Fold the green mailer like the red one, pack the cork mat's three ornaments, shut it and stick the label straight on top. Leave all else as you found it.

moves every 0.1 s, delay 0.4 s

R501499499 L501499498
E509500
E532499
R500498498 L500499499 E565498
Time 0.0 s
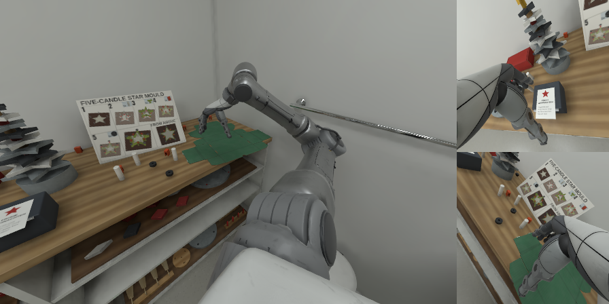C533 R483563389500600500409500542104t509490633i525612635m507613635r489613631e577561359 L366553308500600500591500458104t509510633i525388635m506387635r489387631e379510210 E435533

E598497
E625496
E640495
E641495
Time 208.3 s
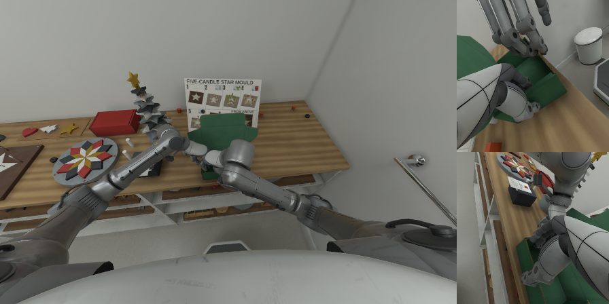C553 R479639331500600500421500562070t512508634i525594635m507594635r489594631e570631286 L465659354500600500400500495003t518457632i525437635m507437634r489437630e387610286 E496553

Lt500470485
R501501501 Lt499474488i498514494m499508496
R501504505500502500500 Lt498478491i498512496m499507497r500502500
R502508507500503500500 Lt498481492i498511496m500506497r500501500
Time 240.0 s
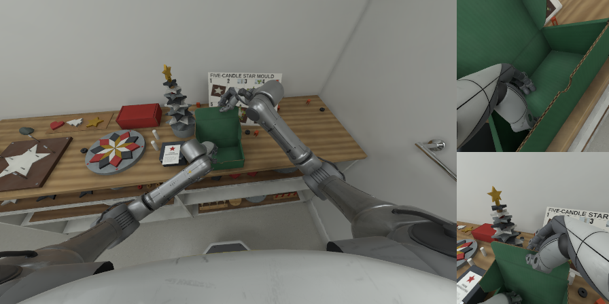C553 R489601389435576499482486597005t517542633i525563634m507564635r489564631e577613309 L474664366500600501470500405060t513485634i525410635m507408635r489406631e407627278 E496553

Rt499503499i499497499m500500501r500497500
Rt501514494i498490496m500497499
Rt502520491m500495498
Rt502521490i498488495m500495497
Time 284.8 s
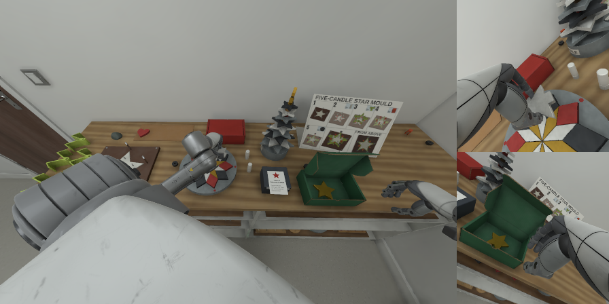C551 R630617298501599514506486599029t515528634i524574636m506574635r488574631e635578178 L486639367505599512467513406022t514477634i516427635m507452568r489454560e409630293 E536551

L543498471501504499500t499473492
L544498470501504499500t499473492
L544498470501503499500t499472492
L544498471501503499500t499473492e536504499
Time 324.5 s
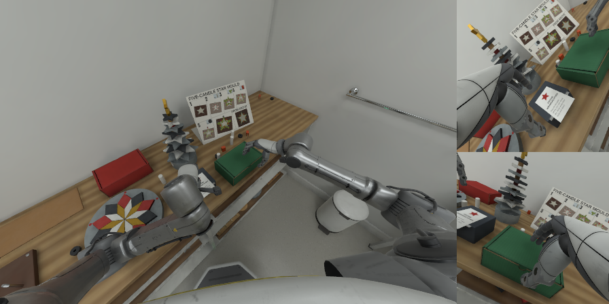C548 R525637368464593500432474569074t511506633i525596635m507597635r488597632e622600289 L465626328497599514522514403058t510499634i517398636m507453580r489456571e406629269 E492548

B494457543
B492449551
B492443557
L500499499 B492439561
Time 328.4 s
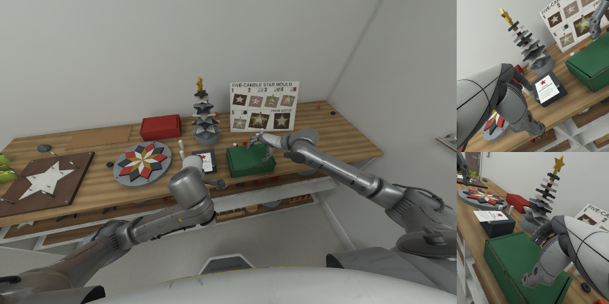C550 R530636368464593501435474571074t511506633i525596635m507597635r488597632e624599285 L468625333496598520518520404050t511494634i516405636m507453580r489456571e405628273 E494550

L499501509506501501500t500499500i500503500
L499501509506500501500t500499500
L499500509506500501500t500503500e494496503
L499501508506500501500t500495499i500508499m500500499r500500499e493496503
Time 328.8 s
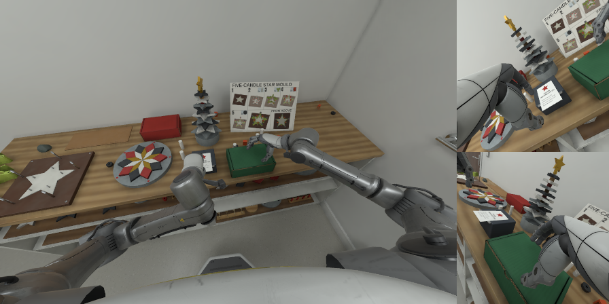C550 R530636368464593501435474571074t511506633i525596635m507597635r488597632e624599285 L468626338495596528517529406031t513482634i516418636m507453580r489456571e403627273 E494550

L499501508506500500500t501498500i500501500m499500500r500501500
L499501508506501500500i500499500r500500501
L499501508505501501500r500500501
L499501509505500501500
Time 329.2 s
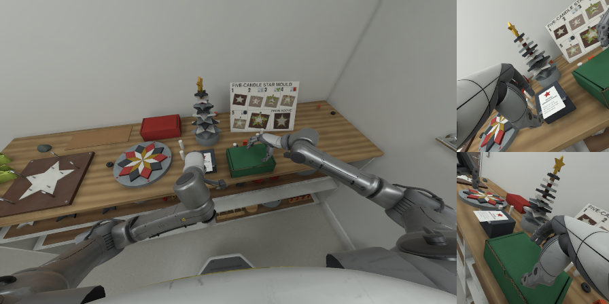C550 R530636368464593501435474571074t511506633i525596635m507597635r488597632e624599285 L468626343493593536516537408029t513482634i516419636m507453580r489456571e401626273 E494550

L499501509506500501500m501500500
L499501508506501501500
L499501504
hold
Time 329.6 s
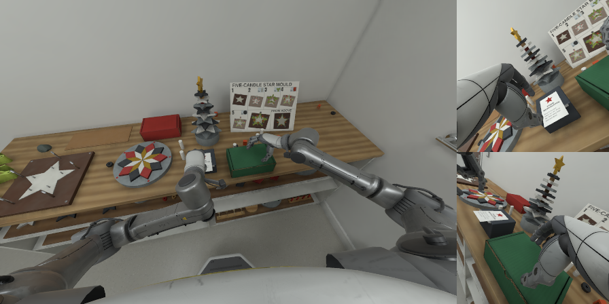C550 R530636368464593501435474571074t511506633i525596635m507597635r488597632e624599285 L468627347492590543515544412026t514479634i517420636m506453580r489457572e399625273 E494550

hold
hold
L499499499
hold
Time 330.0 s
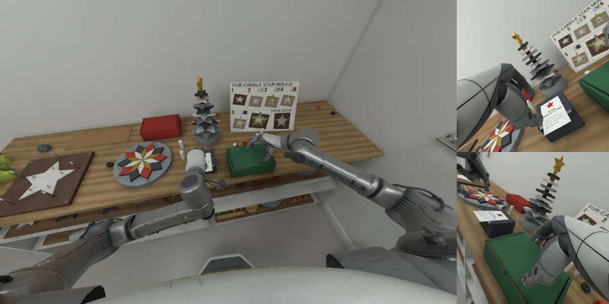C550 R530636368464593501435474571074t511506633i525596635m507597635r488597632e624599285 L468628350492587549514550414027t514479634i517420636m507453580r489457572e398624273 E494550

L499499500
hold
L499499500
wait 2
L499516500e498501495
L499533502501499500500e497503490
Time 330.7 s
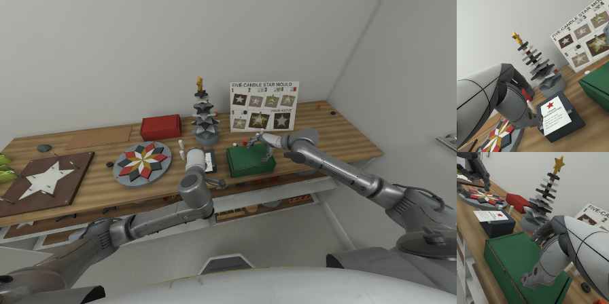C550 R530636368464593501435474571074t511506633i525596635m507597635r488597632e624599285 L468627351492587549514550414027t514479634i517420636m507453580r489457572e398624273 E494550

L499539502e498504488
L500536502e499504490
L499528503
L498520504
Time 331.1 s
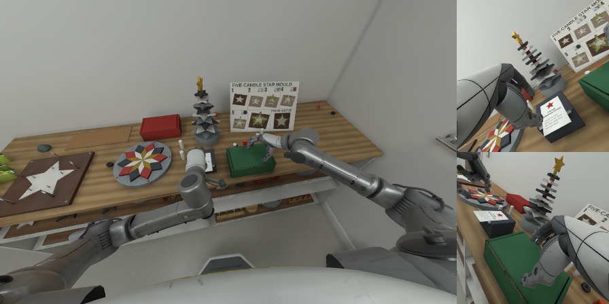C550 R530636368464593501435474571074t511506633i525596635m507597635r488597632e624599285 L468630351492587549514549414027t514479634i517420636m507453580r489457572e397624273 E494550

L499511503
hold
hold
Lt500498500i499502500
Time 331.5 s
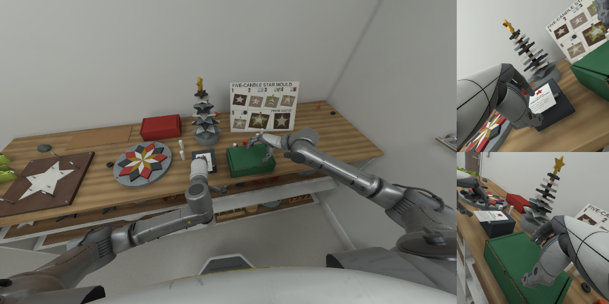C550 R530636368464593501435474571074t511506633i525596635m507597635r488597632e624599285 L468645353491586550515550415027t514479634i517420636m507453580r489457572e397626268 E494550

Lt501495500i500505500
Li500505500
Lt501496500i500506500
Lt501496500i500505500
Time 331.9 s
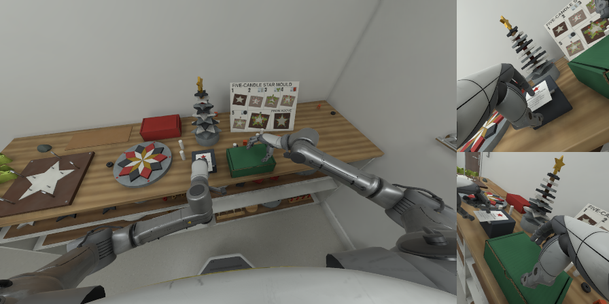C550 R530636368464593501435474571074t511506633i525596635m507597635r488597632e624599285 L468648354491586550515550415026t514479634i516420636m507453580r489457572e397627268 E494550

Li500506500
Lt500496500i500506500
Lt500496500i500506500
Lt501496500i501506500
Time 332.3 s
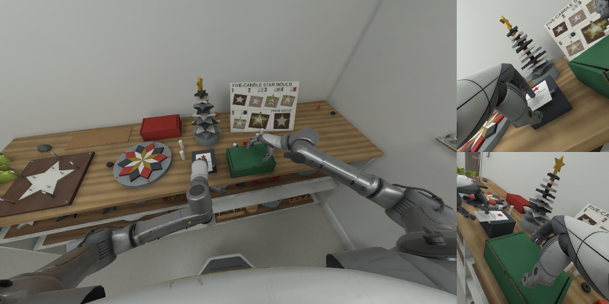C550 R530636368464593501435474571074t511506633i525596635m507597635r488597632e624599285 L468648354491586549515550415018t515474634i516426636m507453580r489457572e397627268 E494550

Lt501496500i501506500
Lt501496500i501506500
Lt501496500i501506500
Lt501496500i500501499
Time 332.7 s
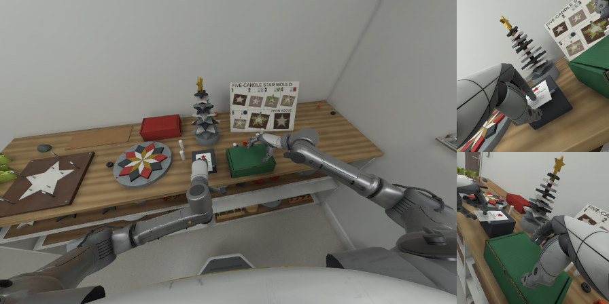C550 R530636368464593501435474571074t511506633i525596635m507597635r488597632e624599285 L468648354491586549515550415010t515469634i516433636m507453580r489457572e397627268 E494550

Lt501495500
Lt500496499i500506498
Lt501492498i502511498m500500498r500500498
Lt501491497i502511497m500500496r500500497
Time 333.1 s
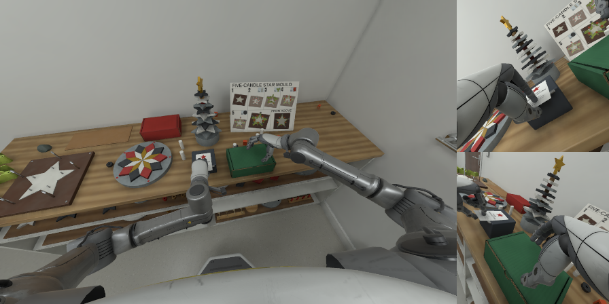C550 R530636368464593501435474571074t511506633i525596635m507597635r488597632e624599285 L468648354491586550515550415005t516467635i518438636m507453580r489457572e397627268 E494550

Lt500492498i501508498r500500497
Lt501492498m500500497r500500497
L499501499t500493498m500500497r500500497
Lt500493498r500499498
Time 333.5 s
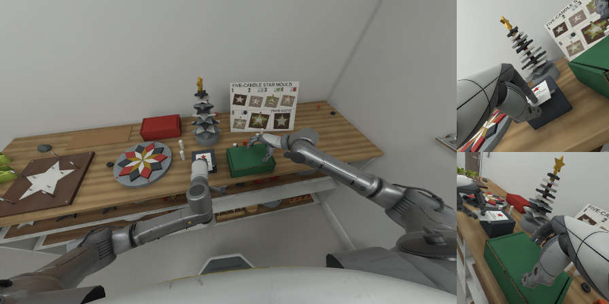C550 R530636368464593501435474571074t511506633i525596635m507597635r488597632e624599285 L468648354491586550515550415002t516465635i518441636m507453579r489457571e397627268 E494550

L499499499t500493498r500499498
L499489497502500500500t500493498
L500477494506500501500t500493498i501508497e498498503
L501467489508500501500t500495499i502510497m500500499e498498503
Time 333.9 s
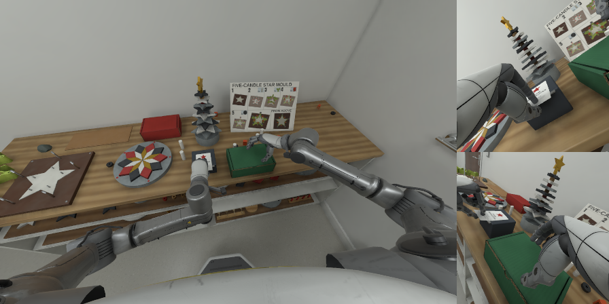C550 R530636368464593501435474571074t511506633i525596635m507597635r488597632e624599285 L468648354491586550515551415001t516464634i518441636m507453575r489456567e397627268 E494550

L502462486509500502500t499495498m500500498r500499499e499498503
L503460482510500502500t499493498i501507497m500500497r500499498e500499502
L503460479510500502500t500491497i501508496m500499497r500499498e502500501
L503460474509500501500t500490497i501509496r500499498e504502500
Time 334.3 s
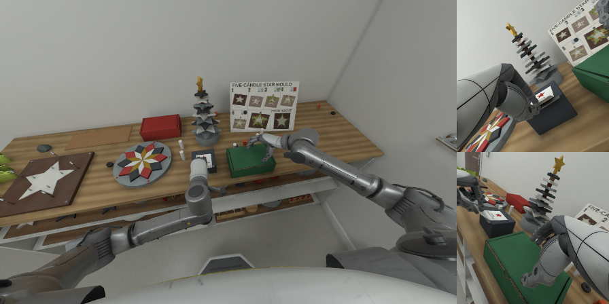C550 R530636368464593501435474571074t511506633i525596635m507597635r488597632e624599285 L468643353491584553514554417000t517460633i518445635m507453574r489456565e397626268 E494550

L504463472508500501500t500490497i502510496m500499498r500499498e506503500
L503477481505500501500t500490497r500499498
L501492492t500490497i502511496m500500498
Lt500490497r500500499
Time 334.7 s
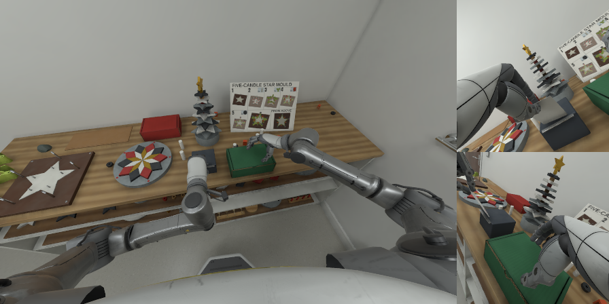C550 R530636368464593501435474571074t511506633i525596635m507597635r488597632e624599285 L469624345489575565513566426000t517459633i518447634m507452570r489454563e397626268 E494550

Lt500490497
Lt501489496i502511495
L499499499t501489496
R504498502500496498500t501505500i500496500m500496500r500497500 L509499506t500489496
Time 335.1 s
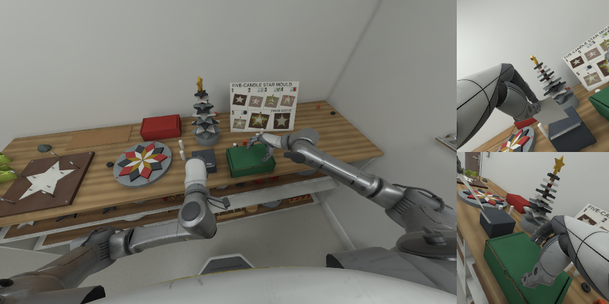C550 R530636368464593501435474571074t511506633i525596635m507597635r488597632e624599285 L470616339489571570512571430000t517459633i519447634m507451568r489453561e398627268 E494550

R511496508500490495500t501508500i500492500m500493500r500493500 L525499518501498499500t500489497
R518495513500486493500t502511500i500489500m500490500r500490500 L538499528501498498500t500489497e543503527
R521494514500484492500t501505500i500494500m500495500r500495500 L543499532500498498500t501489497e545499530
R520493514500483492500t501504500i500495500m500495500r500495500 L542498531500498497500t501490496i501512495e545497527
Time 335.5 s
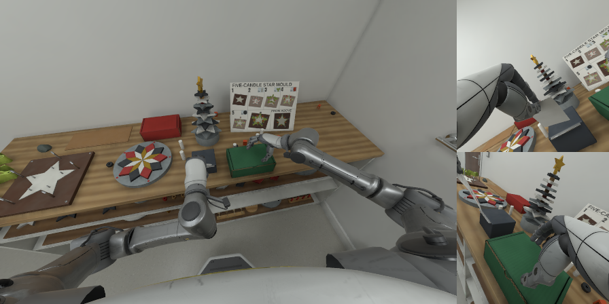C550 R530636368464593501434474571074t511506633i525596635m507597635r488597632e624599285 L471616339488571570512571430000t517459633i520448634m507452568r489453561e398627268 E494550

R518492513500484492500t500502500i500498500m500499500r500496500 L541498529501498497500t501490496e544495524
R517492512500484492500t501516498i499491499m500495499 L540498529501499497500t501490496e543493523
R517493512500483491500t500501500i500499500m500498500 L541498530501499498500t501489496e543490522
R518494512500483491500t500507500i500496500m500496500 L541499530500499498500t501489496e544487520
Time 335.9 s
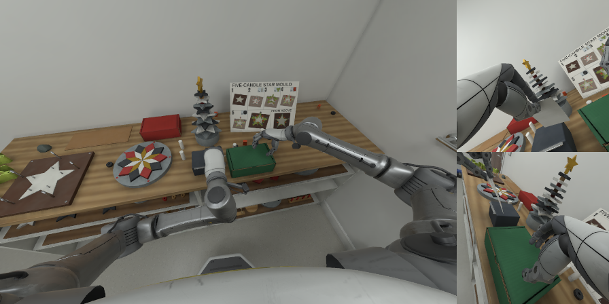C550 R538635373474597494419482555055t513516634i525586635m507588635r488588632e626586294 L486616351488571570516571431000t517459634i520447635m507452568r489453561e414628277 E494550

R518494513500484492500t499493501i501504501m500500501 L542499530500499497500e542483520
R518493513500484492500 L542499530501499497500e538474529
R518493512501484492500i500503500 L541498530501498497500e534464537
R517494512501484491500 L531498523e526468531
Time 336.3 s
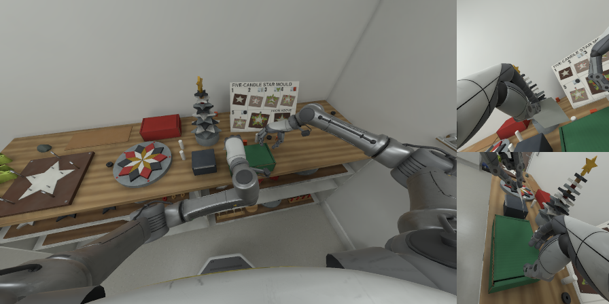C550 R546632379488599490406492533043t514523633i524581635m507584635r488584632e624578303 L504616365488571570520571432000t517459633i519448634m507452568r489453561e433625287 E494550

R517494512500484491500 L514498511e512483515
R513494509500488493500
R505495503500494496500
hold
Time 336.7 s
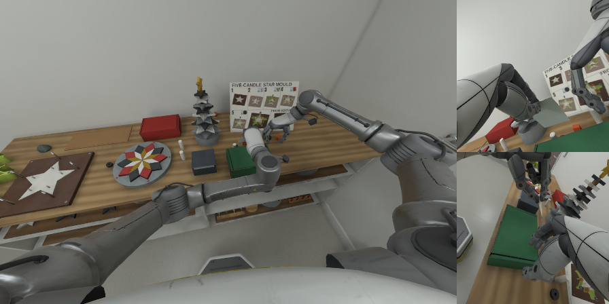C550 R555631384502599489401503510049t513518634i525583635m507583635r488584632e618574311 L522616378488570570525570433000t517459633i519448634m507452568r489453561e449615298 E494550

hold
L500499499
hold
L499500498
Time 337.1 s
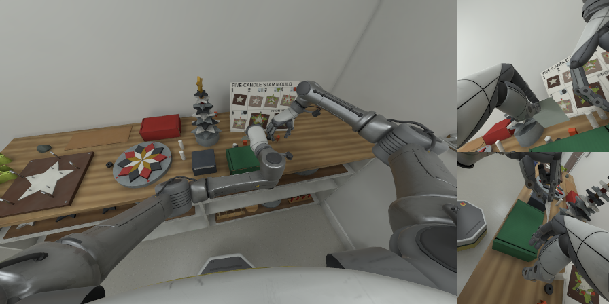C550 R560629388511599490401510495049t513518634i525583635m507584635r488584632e613570317 L524616379488571570525570433000t517459633i519448634m507452568r489453561e453611302 E494550

L499508494e498498502
L500517490501500499500e496498503
L500521489e497497504
L501522488e498497503
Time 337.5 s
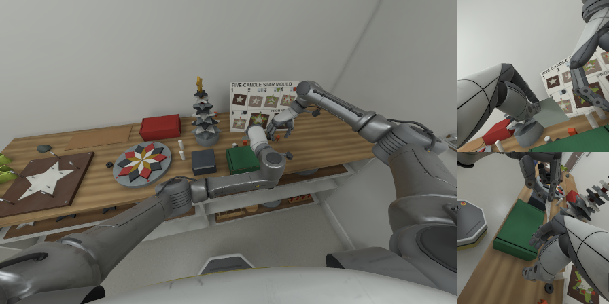C550 R560629388511599490401511495049t513518634i525583635m507584635r488584632e613570317 L524616379489571570525570433000t517459633i519448634m507452568r489453561e452611302 E494550

L502520485e500497503
L503518482e501497502
L502517482499500500500e502497502
L502518483e503497502
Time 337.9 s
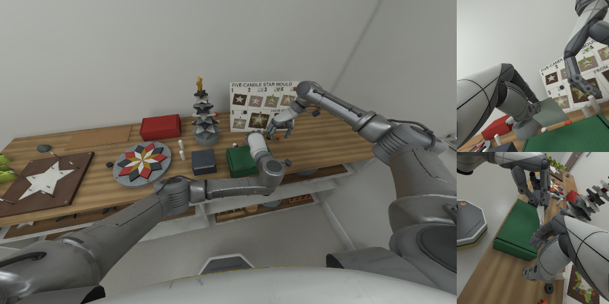C550 R560629388511599490401511496049t513518634i525583635m507584635r488584632e613570317 L524622376489570571525571434000t517459633i519448634m507452568r489453561e451610303 E494550

L502520485e504498502
L502521487e505499500
L501522489e506502496
L501522490e505505493
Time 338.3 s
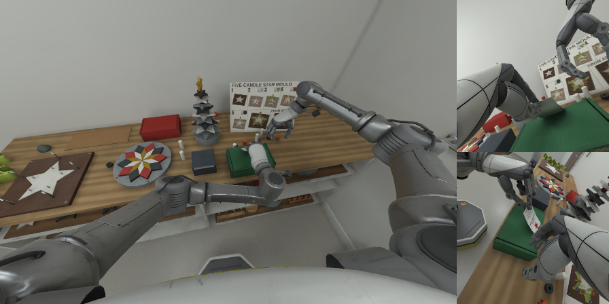C550 R560629388511599490401511496049t513518634i525583635m507584635r488584632e613570317 L526632369489570570525571434000t517459633i519448634m507452568r489453561e451609303 E494550

L500514494
hold
L499499499
hold
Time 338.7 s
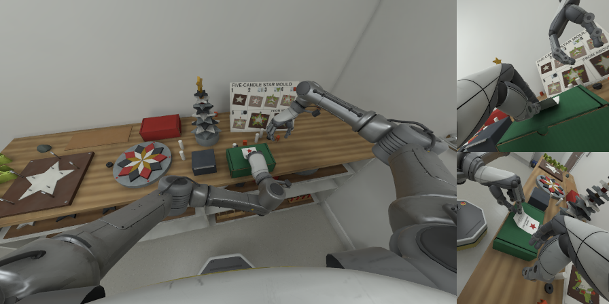C550 R560629388511599490401511496049t513518634i525583635m507584635r488584632e613570317 L527642364489570570525570434000t517459633i519448634m507452568r489453561e452609303 E494550

R496500498
R481506493
R465512488
R456515485
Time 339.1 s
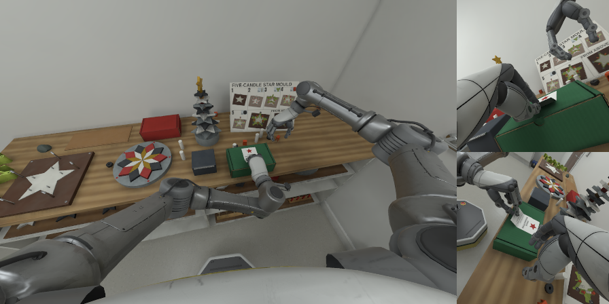C550 R560629388511599490401511496049t513518634i525583635m507584635r488584632e613570318 L527644363489570570525570433000t517459633i519448634m507452568r489453561e453611302 E494550

R456516485
R461517486
R468518488
R476518490
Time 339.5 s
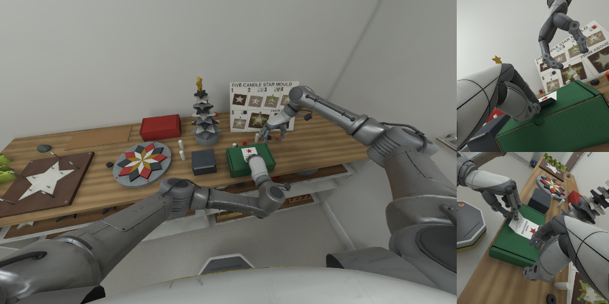C550 R551633385511599490401511496049t513518634i525583635m507584635r488584632e611573318 L527644363489570570525570433000t517459633i519448634m507452568r489453561e453611302 E494550

R483519492
R492517495
R497515498e495505501
R502516499
